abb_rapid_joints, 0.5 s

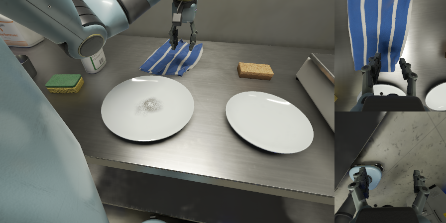R joints 22 20 71 19 -94 -7, 486 -406 839, 0 0 -100, 0 -100 0, 104. L joints 24 36 86 31 -104 32, 491 493 980, 10 8 -99, 58 -81 0, 48. Torso joints 562. Camera 117 65 1240, 39 55 -73, 82 -58 0
T_ROB_R: MoveAbsJ [22.4,20.1,70.6,18.6,-93.7,-6.6], vmax, fine, tool0;
T_ROB_R: g_MoveTo 104.0;
T_ROB_L: MoveAbsJ [24.3,35.9,85.5,30.6,-103.9,31.7], vmax, fine, tool0;
T_ROB_L: g_MoveTo 48.2;
Set_torso [561.5];

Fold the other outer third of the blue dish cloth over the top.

T_ROB_L: MoveAbsJ [22.1,34.4,88.6,33.8,-110.5,34.8], vmax, fine, tool0;
